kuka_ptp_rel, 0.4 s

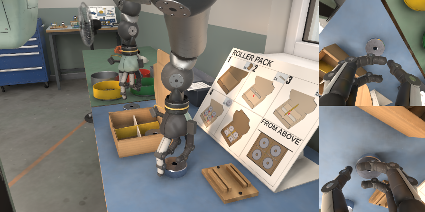R joints 81 41 -112 108 -65 -15 126, 438 -202 829, 0 -1 -100, 87 49 -1, 85, tips 0 -58 145, 23 -17 118, 0 45 147, -23 -17 118. L joints 99 41 -125 122 -61 -10 33, 408 201 894, 1 -1 -100, 69 72 0, 82, tips 0 47 145, 23 18 117, 0 -52 147, -23 17 118. Torso joints 803. Base. Camera 224 -747 1234, 27 88 -39, 95 -30 -1

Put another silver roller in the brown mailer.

R: GRIP(84.5)
L: PTP_REL {A1 -0.34, A2 1.01, A3 0.10, A4 -0.20, A5 0.12, A6 -0.32, A7 -2.41}
L: GRIP(81.8)
